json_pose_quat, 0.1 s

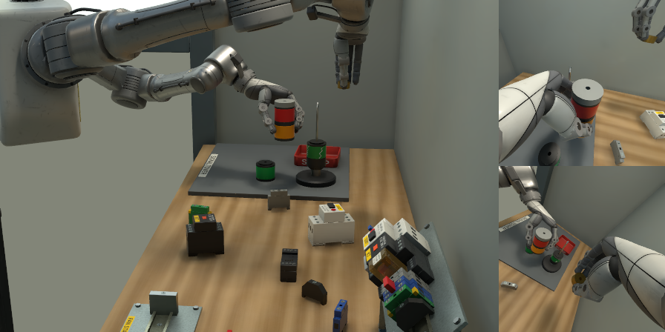R 689 -244 314, 0 0 -100, 55 84 1, 20, tips 15 32 134, 25 67 136, 7 68 135, -11 62 132. L 633 -72 170, -8 -67 -74, -99 12 0, 42, tips 14 -21 134, 25 -78 135, 7 -81 135, -11 -75 131. Base. Camera -206 -1614 656, 41 85 -32, 90 -44 -1
{"right": {"position": [0.689, -0.244, 0.314], "rotation": [0.001, 0.285, 0.958, 0.003], "gripper": 0.020, "thumb": [0.015, 0.032, 0.134], "index": [0.025, 0.067, 0.136], "middle": [0.007, 0.068, 0.135], "ring": [-0.011, 0.062, 0.132]}, "left": {"position": [0.633, -0.072, 0.170], "rotation": [0.270, 0.618, -0.697, 0.242], "gripper": 0.042, "thumb": [0.014, -0.021, 0.134], "index": [0.025, -0.078, 0.135], "middle": [0.007, -0.081, 0.135], "ring": [-0.011, -0.075, 0.131]}, "base": [0.000, 0.000, 0.000]}

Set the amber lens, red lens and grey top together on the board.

{"right": {"position": [0.688, -0.244, 0.314], "gripper": 0.005, "thumb": [0.015, 0.049, 0.129], "index": [0.023, 0.054, 0.132], "middle": [0.007, 0.063, 0.133]}, "left": {"position": [0.616, -0.071, 0.122], "rotation": [0.286, 0.571, -0.736, 0.223], "gripper": 0.027, "thumb": [0.014, -0.038, 0.130], "index": [0.024, -0.069, 0.133], "middle": [0.007, -0.074, 0.134], "ring": [-0.011, -0.073, 0.130]}}
